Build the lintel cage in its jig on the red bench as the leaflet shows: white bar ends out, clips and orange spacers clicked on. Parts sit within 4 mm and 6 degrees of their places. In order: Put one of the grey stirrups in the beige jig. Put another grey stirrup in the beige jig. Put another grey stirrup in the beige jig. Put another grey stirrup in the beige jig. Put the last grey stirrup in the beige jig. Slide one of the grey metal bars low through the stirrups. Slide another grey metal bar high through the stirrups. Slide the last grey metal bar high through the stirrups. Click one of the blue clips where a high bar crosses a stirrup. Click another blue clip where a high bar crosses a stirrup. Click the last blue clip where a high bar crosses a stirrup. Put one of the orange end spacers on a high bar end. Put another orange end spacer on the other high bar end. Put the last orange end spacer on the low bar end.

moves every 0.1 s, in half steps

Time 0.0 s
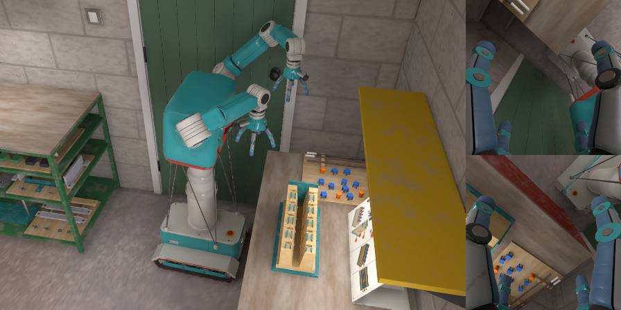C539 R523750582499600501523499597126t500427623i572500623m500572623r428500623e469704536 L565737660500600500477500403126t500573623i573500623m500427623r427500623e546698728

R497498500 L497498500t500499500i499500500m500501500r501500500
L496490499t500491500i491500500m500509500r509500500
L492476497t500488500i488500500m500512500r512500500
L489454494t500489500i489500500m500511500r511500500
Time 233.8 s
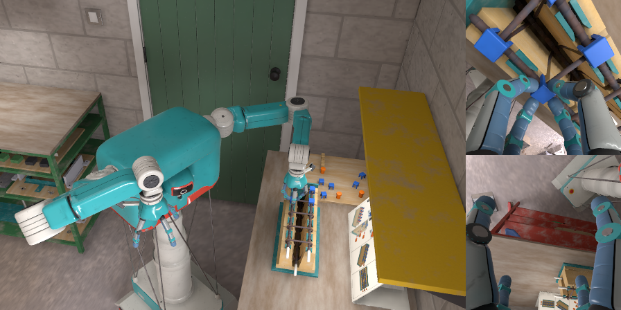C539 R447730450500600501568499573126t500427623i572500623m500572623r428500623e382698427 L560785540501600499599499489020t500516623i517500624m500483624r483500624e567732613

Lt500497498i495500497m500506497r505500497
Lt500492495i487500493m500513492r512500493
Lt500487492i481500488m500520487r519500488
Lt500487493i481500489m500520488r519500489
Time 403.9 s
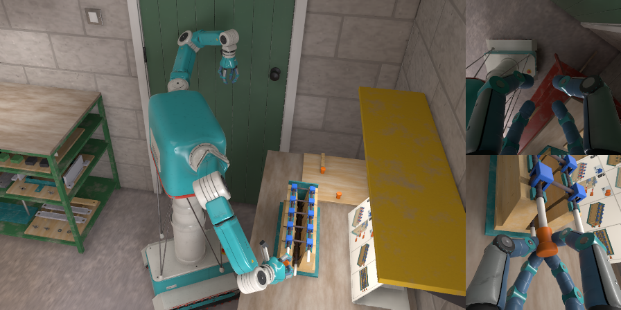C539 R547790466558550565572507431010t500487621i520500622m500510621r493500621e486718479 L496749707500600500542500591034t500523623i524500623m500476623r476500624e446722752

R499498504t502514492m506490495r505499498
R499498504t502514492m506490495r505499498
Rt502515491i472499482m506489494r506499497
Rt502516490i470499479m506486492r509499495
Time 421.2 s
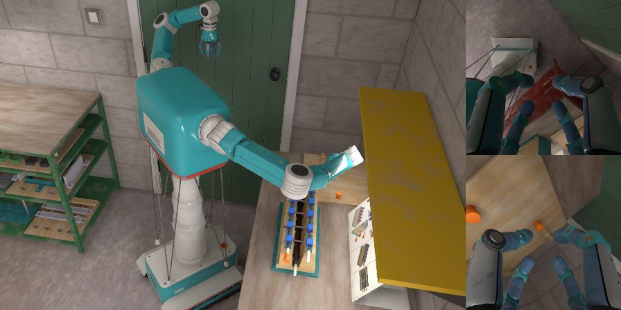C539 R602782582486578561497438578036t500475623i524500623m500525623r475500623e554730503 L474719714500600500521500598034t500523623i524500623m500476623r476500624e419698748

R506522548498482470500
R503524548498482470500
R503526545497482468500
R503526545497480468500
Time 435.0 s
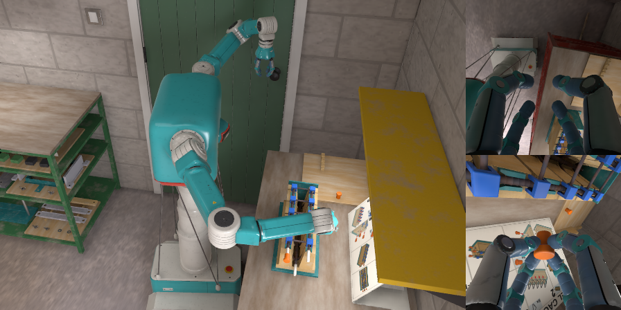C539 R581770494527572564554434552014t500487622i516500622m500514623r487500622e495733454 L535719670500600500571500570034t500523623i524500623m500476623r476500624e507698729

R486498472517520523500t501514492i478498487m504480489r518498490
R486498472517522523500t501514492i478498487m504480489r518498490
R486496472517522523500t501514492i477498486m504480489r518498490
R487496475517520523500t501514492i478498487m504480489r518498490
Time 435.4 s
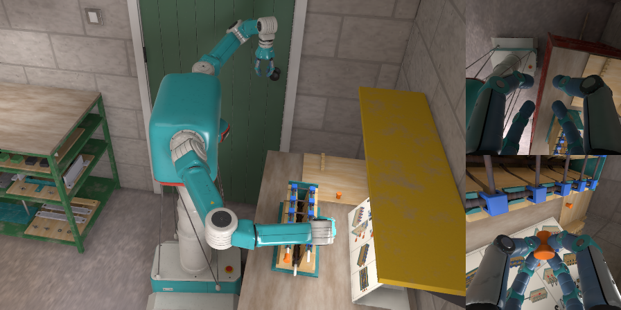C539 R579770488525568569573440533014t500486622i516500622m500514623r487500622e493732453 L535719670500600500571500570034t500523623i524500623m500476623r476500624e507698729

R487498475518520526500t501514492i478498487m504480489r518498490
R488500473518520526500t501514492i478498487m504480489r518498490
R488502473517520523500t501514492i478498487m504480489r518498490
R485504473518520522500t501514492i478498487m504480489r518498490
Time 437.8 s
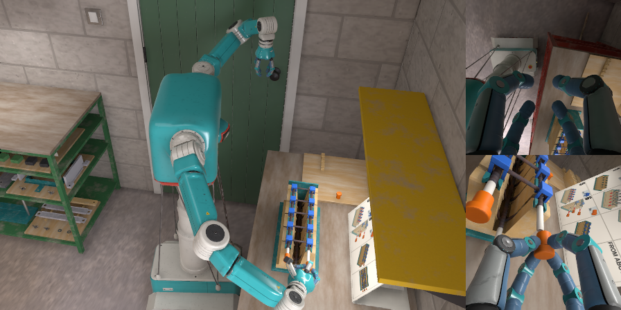C539 R565788461542535584587512452014t500486622i516500622m500514623r487500622e486745453 L535719670500600500571500570034t500523623i524500623m500476623r476500624e507698729

R495506504t501515491i478498486m504480488r517498490
R498502509497500500500t501515491i478498486m504480489r518498490
R502498514t501515491i478498486m505480489r518498490
R502498517t501515491i478498487m505480489r518498490
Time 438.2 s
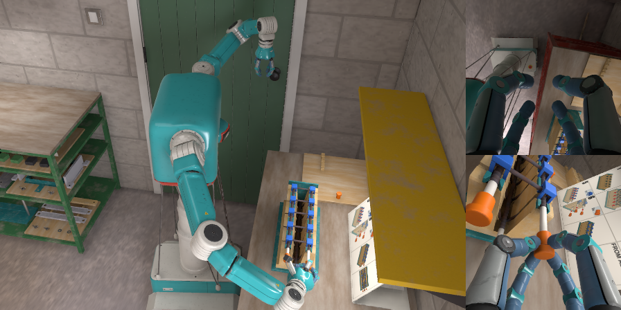C539 R565789463541536583587512452014t500486622i516500622m500514623r487500622e484745452 L535719670500600500571500570034t500523623i524500623m500476623r476500624e507698729

R501498518t501515491i478498487m505480489r518498490
Rt501515491i478498487m505480489r517498490
Rt501515491i478498487m505480489r517498490
R499496502t501515491i478498486m505480488r517498490
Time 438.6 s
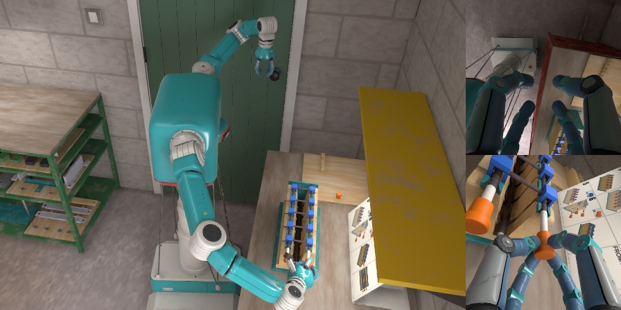C539 R565790465541537583587512452014t500486622i515500622m500514623r487500622e483744452 L535719670500600500571500570034t500523623i524500623m500476623r476500624e507698729

Rt501515491i478498486m505480488r517498490
R499496502t501518489i474498482m504477485r521498487
R501496508t501520487i470498479m504473483r525498484
R501498516t501521486i470498478m504473482r525498483
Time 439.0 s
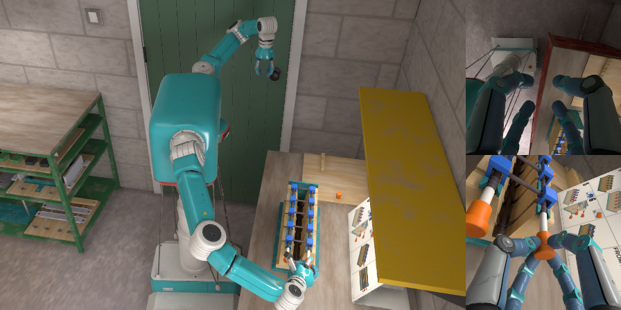C539 R565789466541536583587512452014t500487622i515500622m500514622r487500622e483744452 L535719670500600500571500570034t500523623i524500623m500476623r476500624e507698729

R502498520t501520486i470498478m504473482r526498483
R504500518t501520486i470498478m504473481r525498483
R504500518t501520487i471498480m504472481r525498483
R504500521t501520487i471498480m504472481r525498483
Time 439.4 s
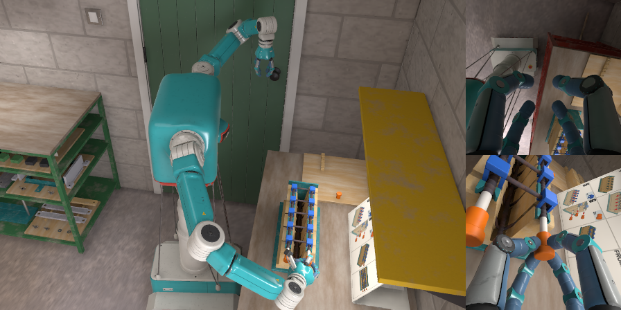C539 R566790468542537583587511451014t500487622i515500621m500514622r487500622e482744452 L535719670500600500571500570034t500523623i524500623m500476623r476500624e507698729

R504500521t501520487i471498480m504472481r525498483
Rt500519488i472500481m500471479r528500479
hold
hold
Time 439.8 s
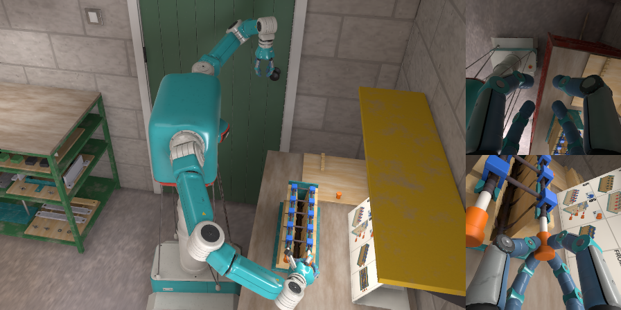C539 R566790468542537583586511451014t500487622i515500621m500514622r487500622e482744452 L535719670500600500571500570034t500523623i524500623m500476623r476500624e507698729

R500498513
R498498503
R497496498
R496496492
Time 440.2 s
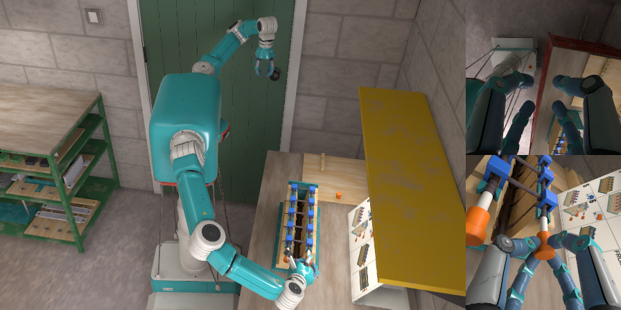C539 R566789467541536584587512452013t500487622i515500622m500514622r487500622e482744452 L535719670500600500571500570034t500523623i524500623m500476623r476500624e507698729

hold
R496498495
R497498498
hold
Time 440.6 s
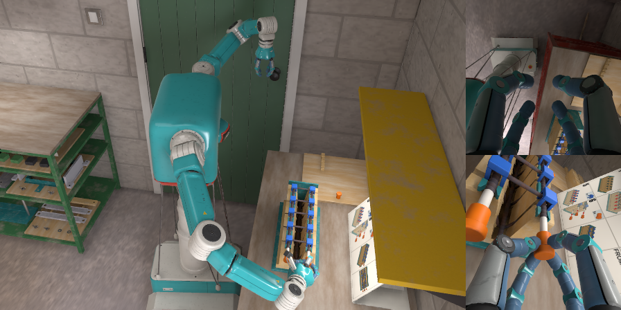C539 R566789466542536583587512452013t500487622i515500622m500514622r488500622e483744452 L535719670500600500571500570034t500523623i524500623m500476623r476500624e507698729

hold
R499498507
R500498513
hold
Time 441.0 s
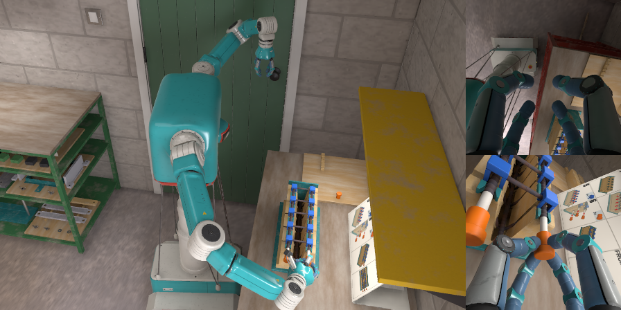C539 R566790468542536583587512452013t500487622i515500622m500514622r487500622e482744452 L535719670500600500571500570034t500523623i524500623m500476623r476500624e508698729

R499496504t500515491i478500486m500477486r522500486
Rt500505497i492500496m500492496r508500496
Rt500499500i501500500m500501500r499500500
Rt500498500i502500500m500502500r498500500
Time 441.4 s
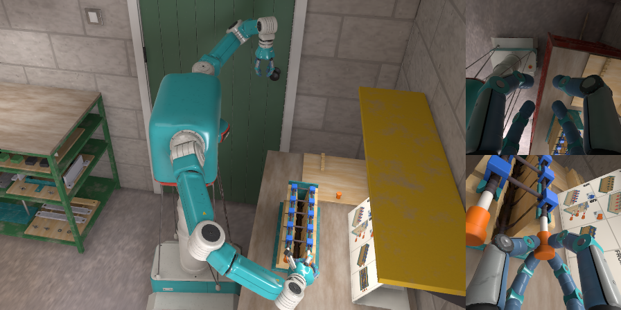C539 R566790468542536583587512452017t500485622i517500622m500516623r485500623e482744452 L535719670500600500571500570034t500523623i524500623m500476623r476500624e507698729

Rt500497500i503500500m500502500r498500500
Rt500496500i504500500m500503500r497500500
Rt500492501i508500501m500508500r491500500
Ri505500501m500508500r490500500
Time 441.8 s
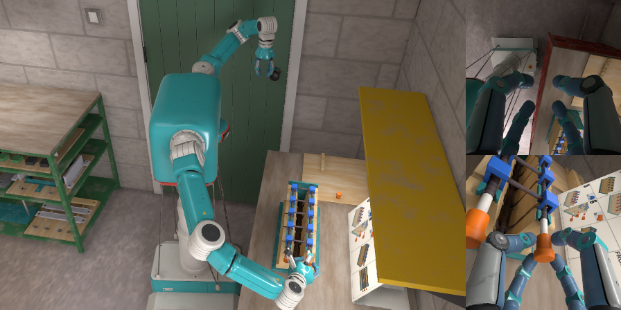C539 R566789468541536583587512452029t500479623i522500622m500521623r480500622e482744452 L535719670500600500571500570034t500523623i524500623m500476623r476500624e508698729

Rm500505500r493500501
Ri501500500
R498496496t500499500i501500500
R492492481
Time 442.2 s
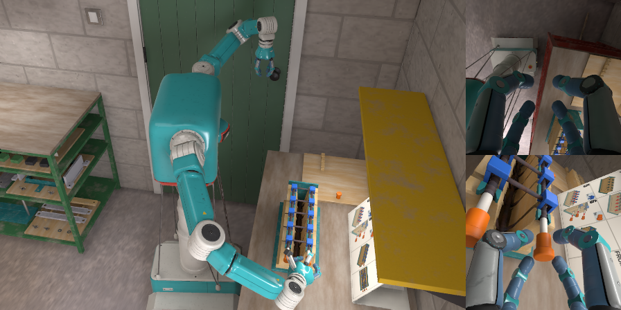C539 R565789467541536583587512452035t500476623i524500623m500524623r475500623e482744452 L535719670500600500571500570034t500523623i524500623m500476623r476500624e508698729

R487486467
R486474469498496493500
R490462480494490488500
R503452500492484481500
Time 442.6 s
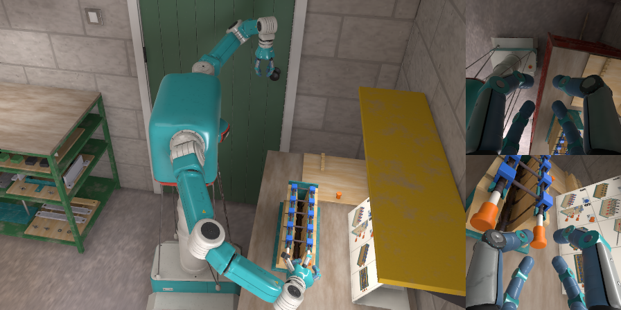C539 R563783462540536584590504456035t500475623i524500623m500524623r475500623e482741451 L535719670500600500571500570034t500523623i524500623m500476623r476500624e508698729

R514444518488480476500
R516442528488478473500
R518442532488478473500
R520452533486478472500
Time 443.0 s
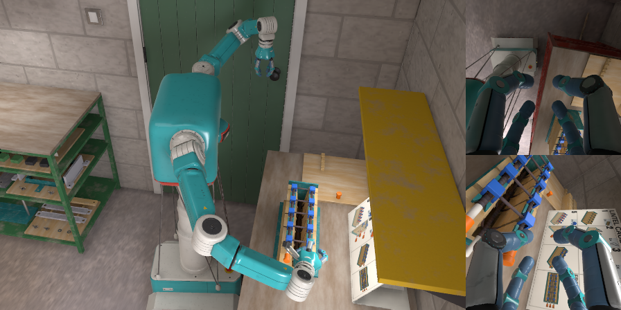C539 R567771468533537587594482472035t500475623i524500623m500524623r475500623e485737451 L535719670500600500571500570034t500523623i524500623m500476623r476500624e508698729

R522460537485478473500
R524470541484478475500
R526482545484478475500
R528494552482478474500
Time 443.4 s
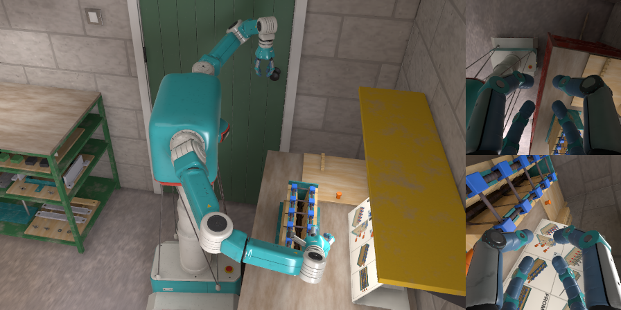C539 R573767478526542587592461492035t500475623i524500623m500524623r475500623e490736452 L535719670500600500571500570034t500523623i524500623m500476623r476500624e507698729

R528504555481478475500
R530512556480480477500e529518515
R532516560480480477500
R532516560480480477500
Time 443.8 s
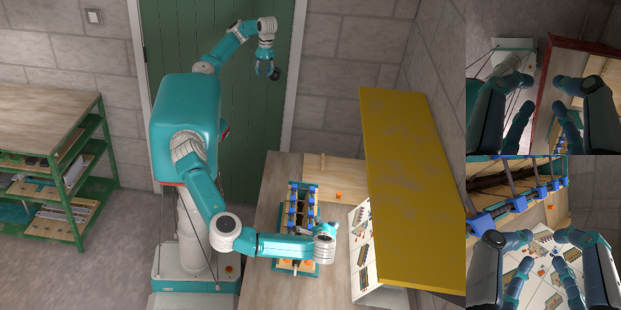C539 R580770490520551584583445513035t500475623i524500623m500524623r475500623e496739455 L535719670500600500571500570034t500523623i524500623m500476623r476500624e507698729

R532518560478480476500
R532518560480480474500
R530516559481480475500
R530518559480480477500
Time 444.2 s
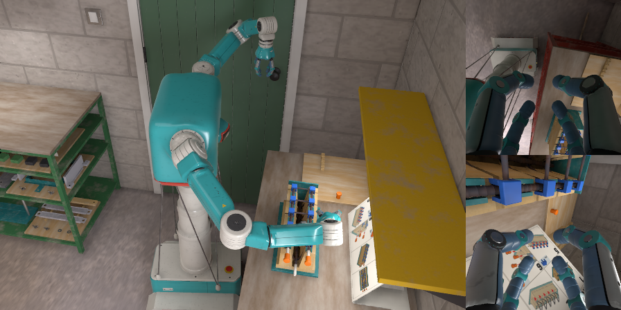C539 R587775504518560578567435535035t500475623i524500623m500524623r475500623e504741460 L535719670500600500571500570034t500523623i524500623m500476623r476500624e507698729

R532516560478480476500
R532516560478480476500
R529516560480480477500
R529518560480480477500
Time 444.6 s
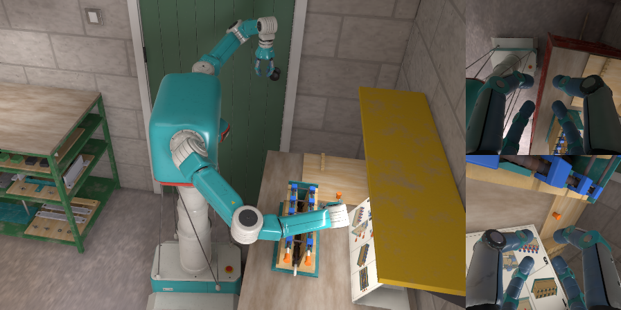C539 R594780517518569571548431555035t500475623i524500623m500524623r475500623e513742466 L535719670500600500571500570034t500523623i524500623m500476623r476500624e507698729

R529518560480480474500
R531518562480480474500
R532516560480480477500
R530518559478480476500
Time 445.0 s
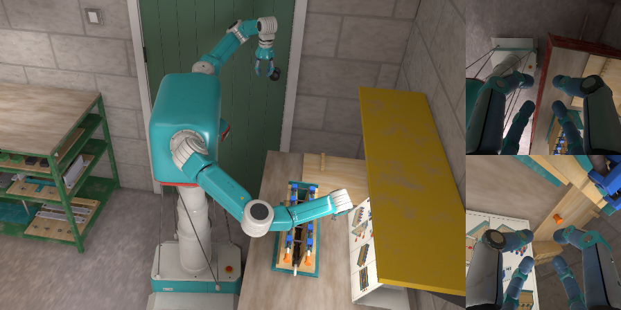C539 R602785530521576562525434571035t500475623i524500623m500524623r475500623e521744474 L535719670500600500571500570034t500523623i524500623m500476623r476500624e507698729

R529518560478482476500
R529516560481480475500
R529516560481480475500
R528520562478480476500
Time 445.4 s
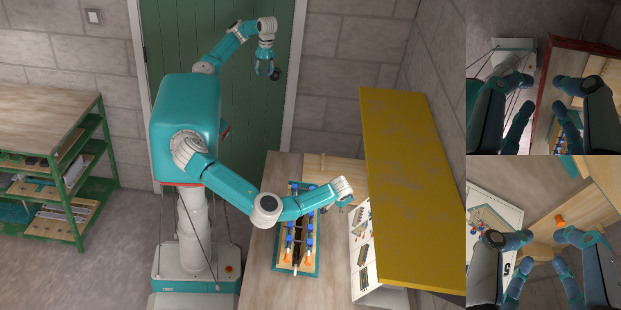C539 R609790543526580554502444583035t500475623i524500623m500524623r475500623e528744483 L535719670500600500571500570034t500523623i524500623m500476623r476500624e507698729

R524520567480480477500
R514522579483480477500
R503526588484480478500
R498532584488482483500
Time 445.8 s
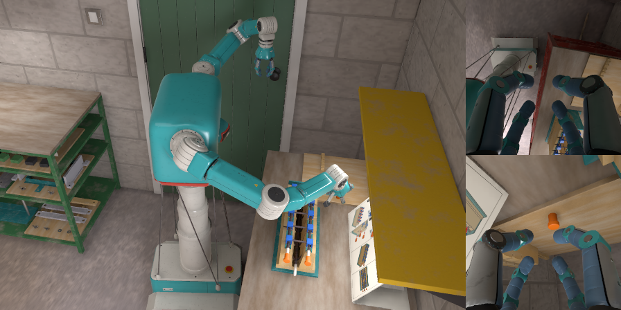C539 R612796561532582548480457588035t500475623i524500623m500524623r475500623e534746495 L535719670500600500571500570034t500523623i524500623m500476623r476500624e507698729

R496536573493488489500
R500532548496494495500
R506524525
R504512508
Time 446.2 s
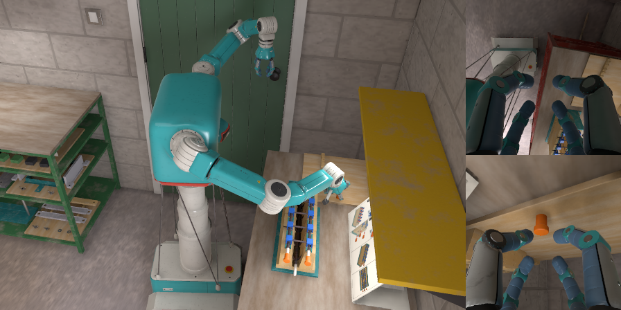C539 R613803570533582547475460588035t500475623i524500623m500524623r475500623e536749504 L535719670500600500571500570034t500523623i524500623m500476623r476500624e507698729

R499502502
hold
hold
hold
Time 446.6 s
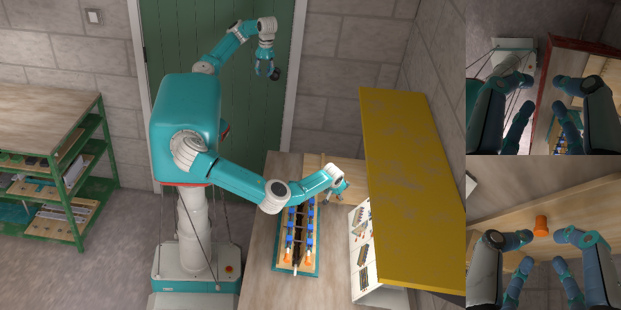C539 R613804570533582547475460588035t500475623i524500623m500524623r475500623e536750505 L535719670500600500571500570034t500523623i524500623m500476623r476500624e507698729

R504506505
R508518509
R513528515
R517534518
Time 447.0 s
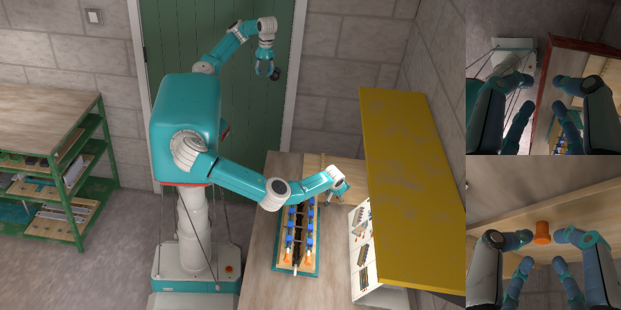C539 R615809572532582547475460588035t500475623i524500623m500524623r475500623e537751510 L535719670500600500571500570034t500523623i524500623m500476623r476500624e507698729

R512528517
R507520513
R504510508
hold
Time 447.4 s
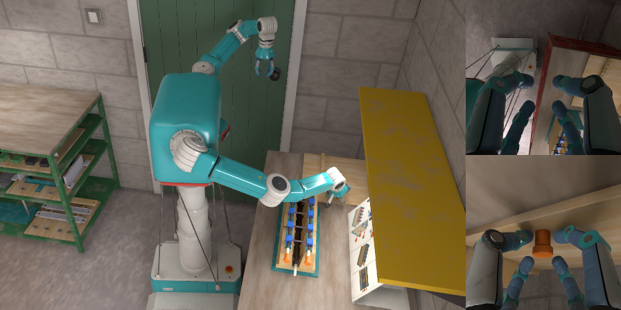C539 R617813575533582547475459588035t500475623i524500623m500524623r475500623e538753517 L535719670500600500571500570034t500523623i524500623m500476623r476500624e507698729

hold
hold
hold
Rt500504500i497500500m500496500r505500499
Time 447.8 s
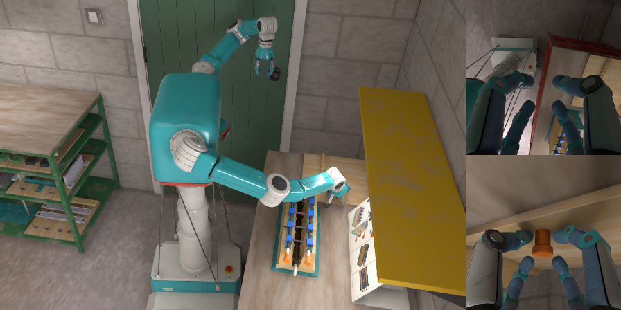C539 R617813575533582547475460588035t500476623i524500623m500524623r475500623e538753517 L535719670500600500571500570034t500523623i524500623m500476623r476500624e507698729

Ri496500500
Rt500505500m500496500r505500500
Rt500505500i496500500m500495500r504500500
Rt500504500i496500500r504500500
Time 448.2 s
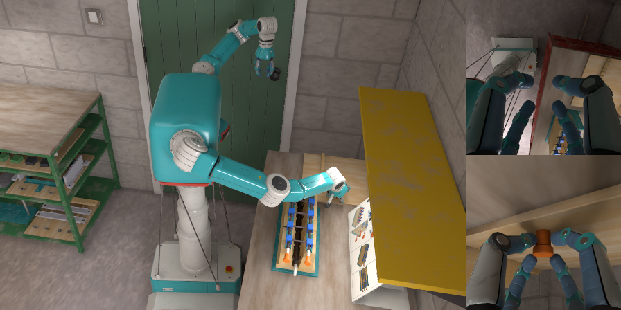C539 R617813575533582547475460588024t500482623i520500623m500519623r480500623e538753517 L535719670500600500571500570034t500523623i524500623m500476623r476500624e507698729

Rt500505500i496500500m500495500r505500500
Rt500505500i496500500m500495500r505500500
Rt500503500i495500500m500495500r505500500
Rt500499500i501500500m500500499r505500500
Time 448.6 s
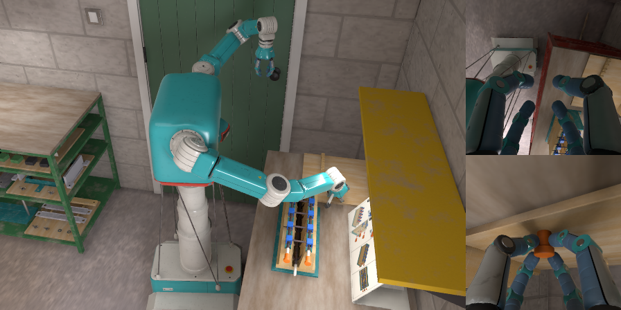C539 R617813575533582547475460588019t500484624i517500624m500517624r484500624e538753517 L535719670500600500571500570034t500523623i524500623m500476623r476500624e507698729

R498498499t500505498i495500498m500493497r505500498
R498498499t500511494i486500492m500485492r513500492
Rt500516492i479500489m500479489r519500489
Rt500512494i484500492m500483492r514500492
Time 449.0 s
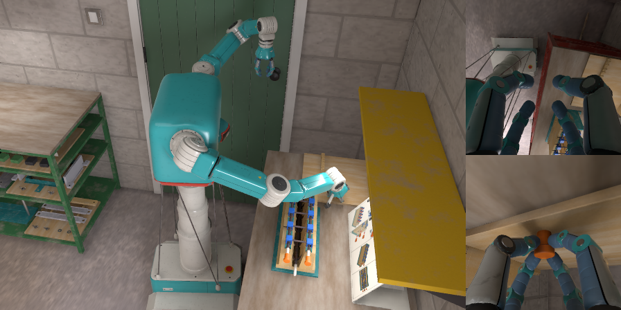C539 R617813575533582547475460588015t500486623i516500623m500515623r487500622e538753517 L535719670500600500571500570034t500523623i524500623m500476623r476500624e507698729

R498494499m500484492
R500492500i484500492
R499492502
hold
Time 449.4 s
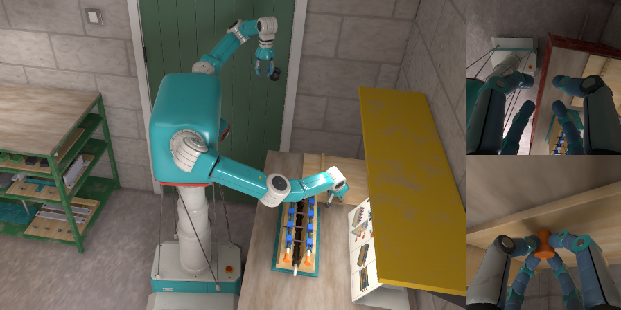C539 R617812575533582547475460588015t500486623i516500623m500515623r487500622e538753516 L535719670500600500571500570034t500523623i524500623m500476623r476500624e507698729

hold
hold
R498484499
R497470498
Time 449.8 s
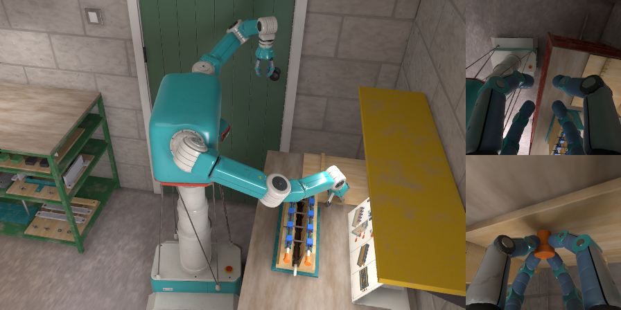C539 R617810575533582547475460588015t500486623i516500623m500515623r487500622e538753516 L535719670500600500571500570034t500523623i524500623m500476623r476500624e507698729

R496450489502502504500
R489440479504508511500
R482442461507514518500
R476452449509518525500
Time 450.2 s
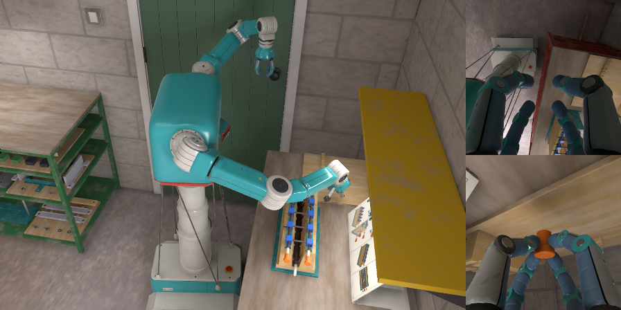C539 R614799568528583548486455588015t500486623i516500623m500515623r487500622e538747507 L535719670500600500571500570034t500523623i524500623m500476623r476500624e507698729

R474456442511520529500t500512493i483499491m501483491
R473460441510520530500t500513493i482499490m501482490r515499492
R473460441510520530500i482499490m501482490r515499492
R473460441511520529500i482499490m502482490r515499492
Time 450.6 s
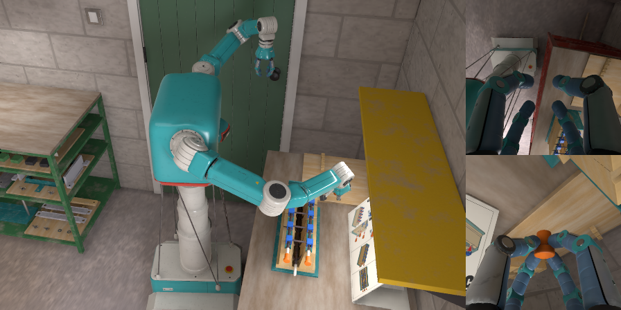C539 R608791555517585550511448584015t500486623i516500623m500515623r487500622e536743496 L535719670500600500571500570034t500523623i524500623m500476623r476500624e507698729

R473460441511520529500i482499490m502483490r515499492
R471460440511522529500i482499490m502483490r515499492
R471462440511522529500i482499490m502483491r515499492
R471464437511520529500i482499490m502483491r514499492
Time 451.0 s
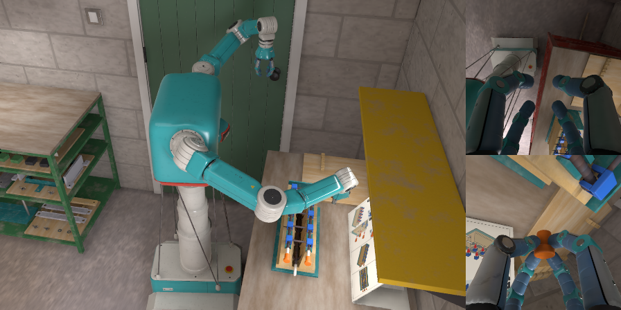C539 R602782542508583555536446576015t500486623i516500623m500515623r487500622e531740486 L535719670500600500571500570034t500523623i524500623m500476623r476500624e507698729

R469466436512520527500i482499490m502483491r514499492
R467468434512522527500i482499490m502483491r514499492
R467470431512524527500i482499490m502483491r514499492
R465474430512524524500i482499490m502483491r514499492
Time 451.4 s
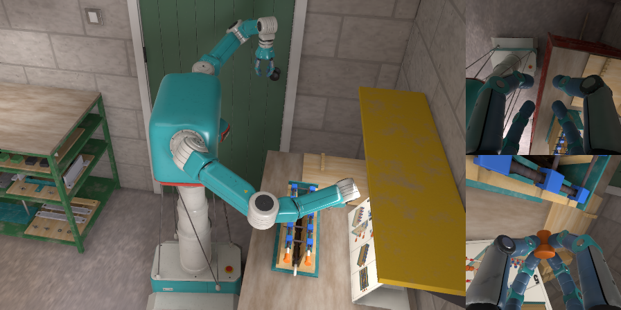C539 R594776527502578562559449563015t500486623i516500623m500515623r487500622e525737477 L535719670500600500571500570034t500523623i524500623m500476623r476500624e507698729

R462476428513524523500i482499490m502483491r514499492e457502454
R459480425516524522500t501511494i484499491m503485492r512499494
R457484421517524521500i484499491m503485492r512499494
R457484419515526519500i483499491m503485492r512499494
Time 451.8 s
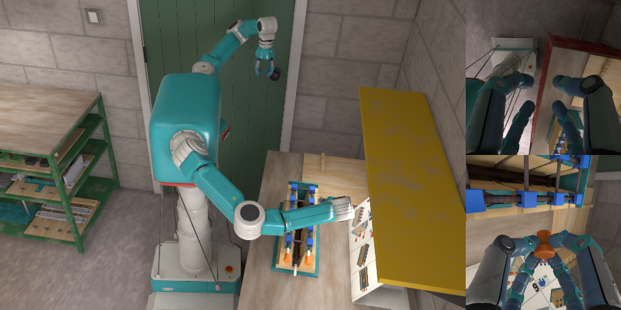C539 R585772511502571571577454544015t500486623i516500622m500515623r487500622e514737466 L535719670500600500571500570034t500523623i524500623m500476623r476500624e508698729

R456488420515526519500i484499492m503485493r512499494
R452492418517526518500t501512494i484499492m503485493r512499494
R452496415518528516500i483499492m503485493r512499494
R452494415518528516500t501512494i483499491m503485492r512499494
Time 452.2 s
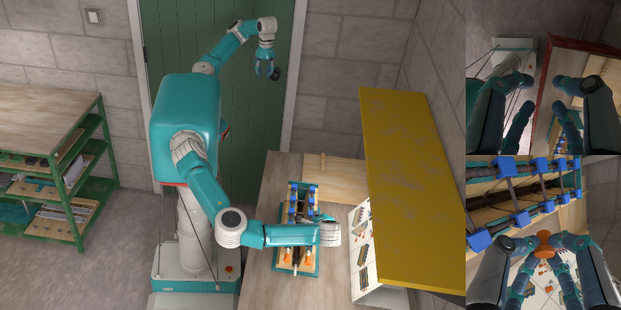C539 R575770492509562578590461520015t500486623i516500623m500515623r487500622e500735457 L535719670500600500571500570034t500523623i524500623m500476623r476500624e508698729

R451494416517528518500t501512494i483499491m503485492r512499494
R452496418517528518500t501512494i483499491m503485492r512499494
R454498419517526518500t501512494i483499491m503485492r512499494
R455502424515526519500t501512494i483499491m503485492r512499494
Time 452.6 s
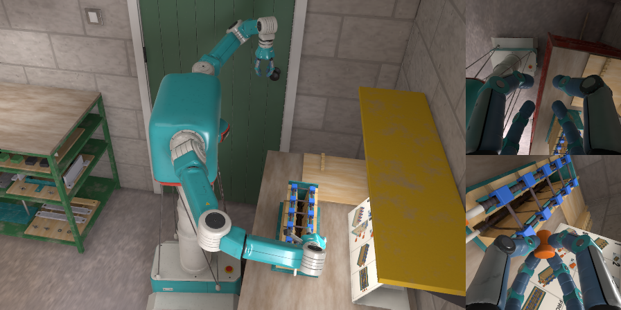C539 R565770474518554582596473496015t500486623i516500623m500515623r487500622e488732451 L535719670500600500571500570034t500523623i524500623m500476623r476500624e508698729

R461512437514526521500t501512494i483499491m503485492r512499494
R468522450514524521500t501512494i483499491m503485492r511498494
R473534459514524524500t501512494i483498491m503485492r511498494
R478540470513522525500i483498490m503485492r511498494
